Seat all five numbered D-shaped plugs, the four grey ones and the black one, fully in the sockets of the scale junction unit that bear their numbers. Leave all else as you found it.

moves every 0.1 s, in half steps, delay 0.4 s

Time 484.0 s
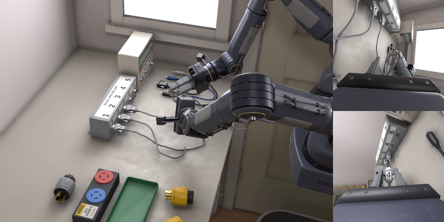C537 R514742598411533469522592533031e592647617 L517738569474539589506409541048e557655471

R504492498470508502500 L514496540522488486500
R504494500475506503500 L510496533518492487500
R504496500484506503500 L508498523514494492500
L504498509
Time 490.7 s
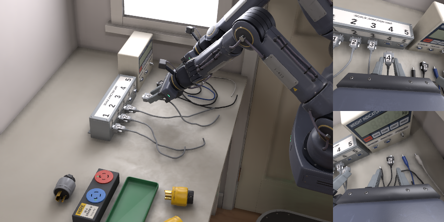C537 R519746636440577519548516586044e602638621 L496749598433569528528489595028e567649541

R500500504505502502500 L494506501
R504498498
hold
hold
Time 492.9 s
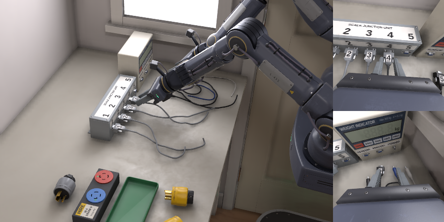C537 R516748645434567534547500589044e600644629 L485754601428566521528500596028e564660547

L501494497
L503494497
hold
hold
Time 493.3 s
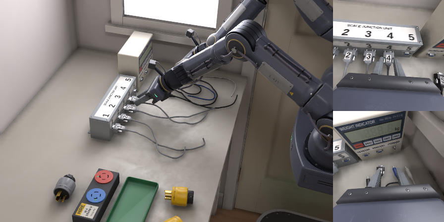C537 R516748645434567534547500588044e599645629 L484755601429568520528500596028e563661546

hold
R502498499 L504494498
hold
L502494499499500503516
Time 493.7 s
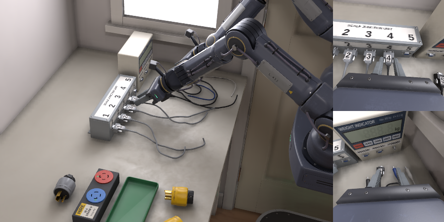C537 R516749645434567534547500588044e599644629 L484755601428566521528500596028e564660547

hold
L499496498
hold
R503498497
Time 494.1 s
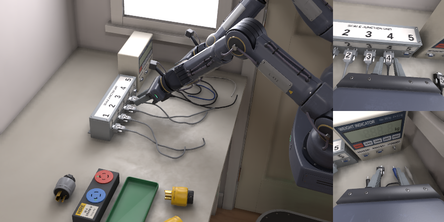C537 R516749645434567534547500589044e600644629 L484754601428566522528499596028e564660547

L504500498
hold
hold
hold
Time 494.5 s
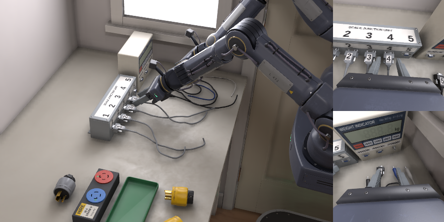C537 R516748645434567534547500589044e600644629 L484754601427565521528500596044e564660547

L504498498
L505498498500500500473
hold
hold
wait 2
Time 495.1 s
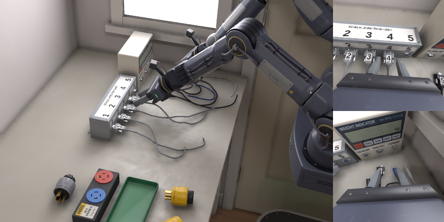C537 R516748645434567534547500588044e600644629 L484754601427565521528500596044e564660547

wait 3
L494500501
L487500501
L479500503
R500500500 L473500503503500501500e491518500
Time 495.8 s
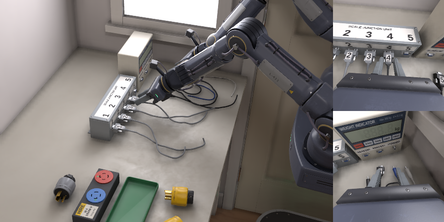C537 R516748645434567534547500588044e600644629 L484754601428566521528500596028e564660547

L471500504e493518503
hold
hold
hold
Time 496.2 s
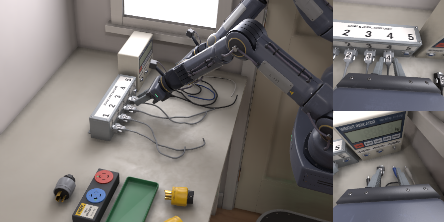C537 R517748645434567534547500589044e600644629 L484755601429567520528501596028e564661547

L474492505
L476488504
hold
L476488504
hold
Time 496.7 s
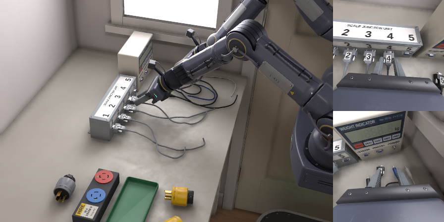C537 R516748645434567534547500589044e599645629 L484755601429568521528500596028e563661547

hold
L479488503
L487488501
L496490500
L503494497
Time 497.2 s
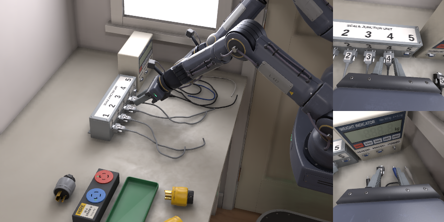C537 R516748645434567534547500588044e599645629 L484755601430568521528500596028e563661546

L505496496
hold
R502498499
hold
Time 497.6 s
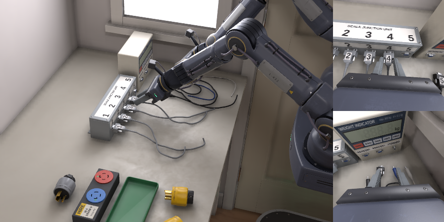C537 R516749645434567534547500588044e599644629 L484754601429567521528499596028e564660547

L503496497500500500516
hold
L501496497
R501498497
hold
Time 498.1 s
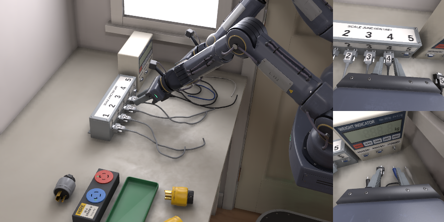C537 R516749645434567534547500588044e599644630 L484754601428566522528499596028e565660548

hold
R502498499
hold
hold
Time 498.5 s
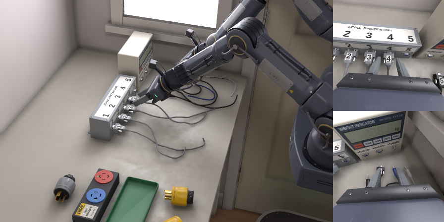C537 R516748645434567534547500589044e600644630 L484754601428566522528499596044e565660548

L518472492
L533448481500502500500
L539442456501510497500
L536460429499518494500
L531474407499520492500
R500500496 L528484397497520493500
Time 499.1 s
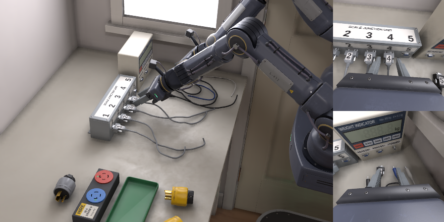C537 R516749645434567534547500588044e600644629 L484754601428566522528500596044e565658547

R492512482500502500500 L526490392497520497500
R483524466500504500500 L524488393499522503500
R478528460 L521488401502522505500
R480524465500504500500 L520486412505520506500
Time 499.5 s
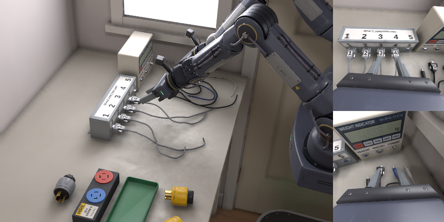C537 R516748645434567534547500589044e599644630 L492743588432568528538499593044e567644534

R491514480 L518488428504516505500
L516490442502512504500
R503498501 L509494467501508502500
L503496488
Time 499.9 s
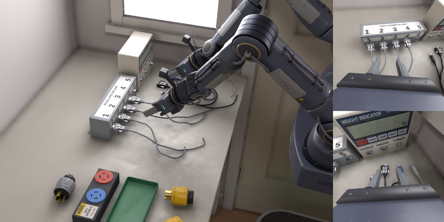C537 R513752641435567535548500588044e595648626 L496741569437568536550500587044e561639505

hold
hold
hold
hold
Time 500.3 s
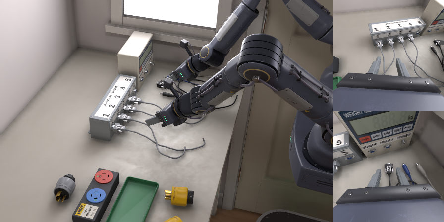C537 R511755637436567536549500587044e593650624 L499739555439565544559500581044e562640486

R503498501 L503500501
L503500503
hold
R503498501
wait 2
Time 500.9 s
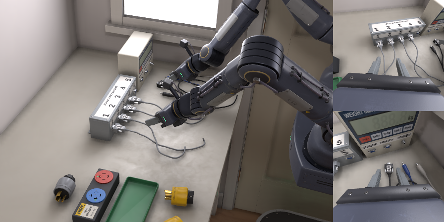C537 R511755637436567536549500587044e593650624 L499739555439565545559500581044e562640486

R484518509
R469536518
R466542522
R472530515e478538495
R486516508e486524493
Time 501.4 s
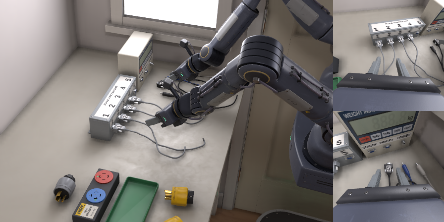C537 R511755638436567536549500587044e593650624 L499739555439565545559500581044e562641486

R496504502 L502498499
hold
R502498499501500502473
R502498499
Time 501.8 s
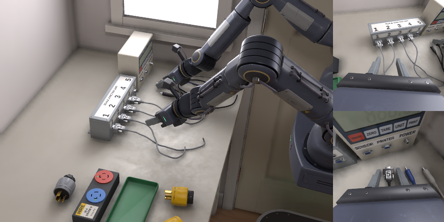C537 R504763642436568536549500587044e588658624 L499739555439566545559500581044e562641486

hold
hold
hold
hold
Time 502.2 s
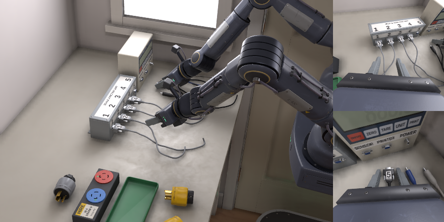C537 R504763642436567536549500587044e588659624 L499739555439565545559500581044e562641486

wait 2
R508466499498500496500
R515434495496500491500
R518408492494500487500e532420459
R518402487494500487500e545428488
R509408465492494488500e548446520
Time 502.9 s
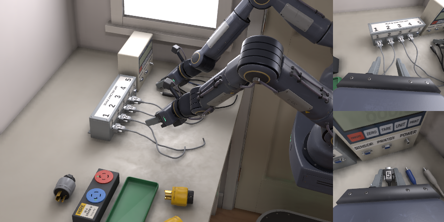C537 R504763642435567536549500587031e588659624 L499739555439565545559500581044e562641486

R497426440492486488500e535470530
R478450416496478491500
R465480402498472496500
R455514404502474504500
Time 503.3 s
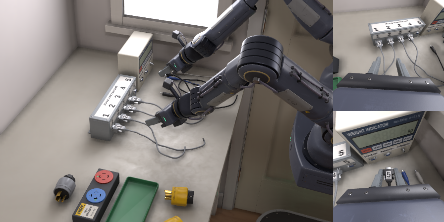C537 R507746640440573534549499587031e594645619 L499739555439565545559500581044e562641486

R451538421502478510500
R455556454505488515500
R463566481506494519500
R468562497504498518500
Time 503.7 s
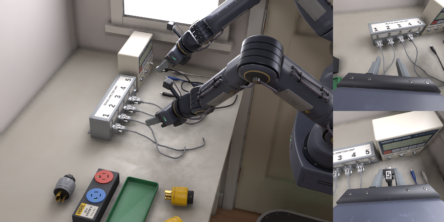C537 R504736627442577525539500592031e598642622 L499739555439565545559500581044e562641486

R463554506
R469532509500500504500
R485514507501500502500
R499500503
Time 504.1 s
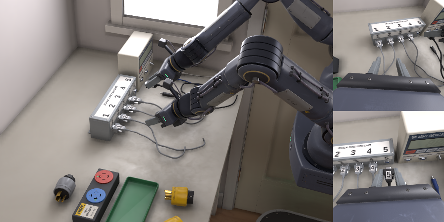C537 R493746614432571520527499596031e589650612 L499739555439565545559500581044e562641486

hold
hold
hold
R499498503
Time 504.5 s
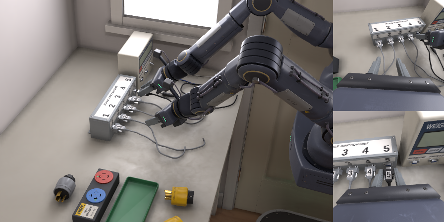C537 R487754615429567520527500596031e584659611 L499739555439566545559500581044e562641486

R495498502
R493500503
R491498504
R489498505
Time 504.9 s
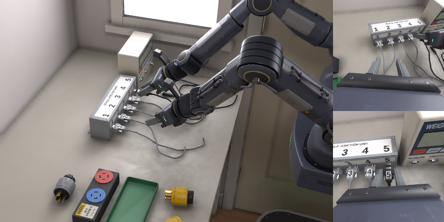C537 R487754615429567520527500596031e584659611 L499739555439565545559500581044e562641486

R483498506
R479498507
R475498509
R475498509
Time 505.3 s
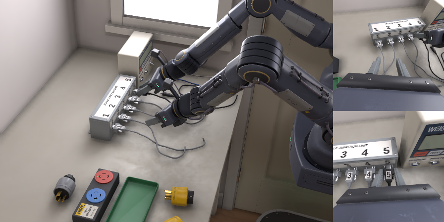C537 R485755615429568520527500596031e583660610 L499739555439565545559500581044e562641486

R481498506
R494498505e499502487
R504496500
R506496499
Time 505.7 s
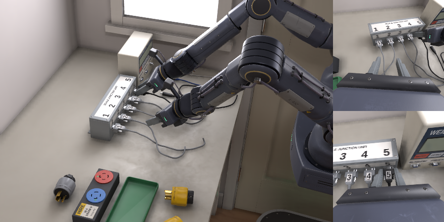C537 R484755616430569520527500596031e582661610 L499739555439565545559500581044e562641486

hold
hold
R504496500 L504498500
R504496500500500500513
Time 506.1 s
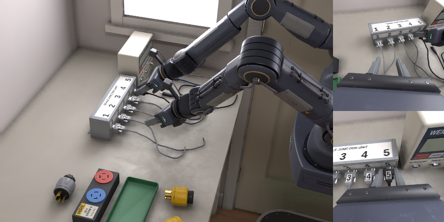C537 R484755616429568520527500596031e582661608 L498739555439566545559500581044e562641486

hold
R503496501
hold
hold
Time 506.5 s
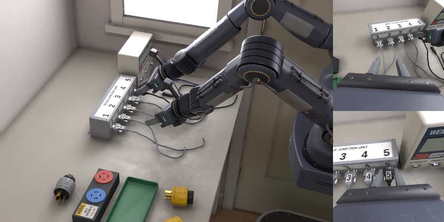C537 R484755616429567520527500596031e582660608 L499739555439565545559500581044e562641486

hold
hold
hold
hold
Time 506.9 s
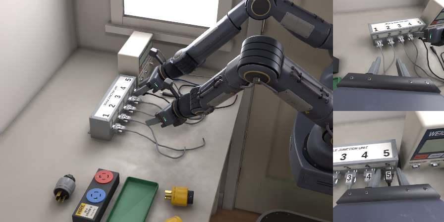C537 R484754616429567520527500596044e583660608 L499739555439565545559500581044e562641486

R518476496
R533452492
R553434487
R568438485
R573444482
R573454482 L503498501
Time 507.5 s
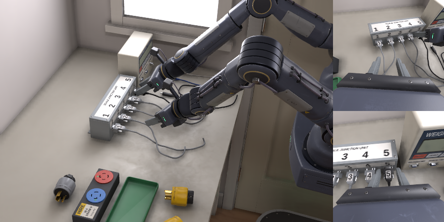C537 R485751615429567520527500596044e583659608 L499739555439566545559500581044e562641486

R563466485
R552472490
R530484493
hold
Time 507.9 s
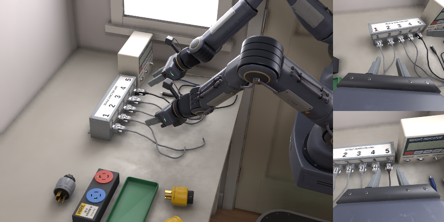C537 R498739611429567520526500596044e593644610 L499739555439565545559500581044e562641486

R503500501
hold
hold
hold
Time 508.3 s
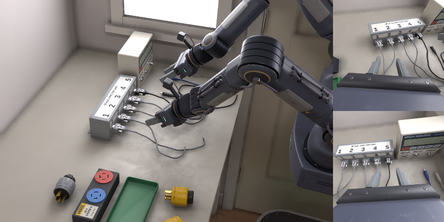C537 R507734609429567520526500596044e600636612 L499739555439565545559500581044e562641486

hold
hold
hold
hold
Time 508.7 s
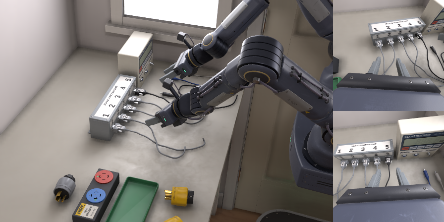C537 R507734609429567520527500596044e600636612 L499739555439565545559500581044e562641486

hold
hold
hold
hold
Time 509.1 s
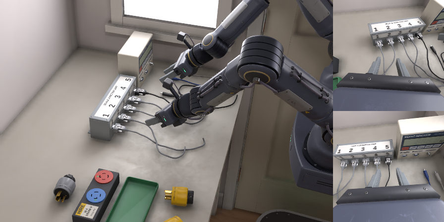C537 R507734609429567520527500596044e600636612 L499739555439565545559500581044e562641486

done
